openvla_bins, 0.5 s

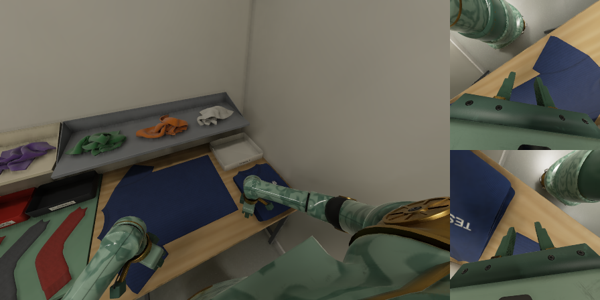R 114 301 740, 1 74 67, -32 63 -70, 40. L -233 359 492, 0 74 68, -94 -23 26, 40. Base. Head -25 42. Camera 822, 0 -74 -67

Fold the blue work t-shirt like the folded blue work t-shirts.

107 119 149 127 82 86 93 90 136 118 128 174 169 92 128 128 128 128 128
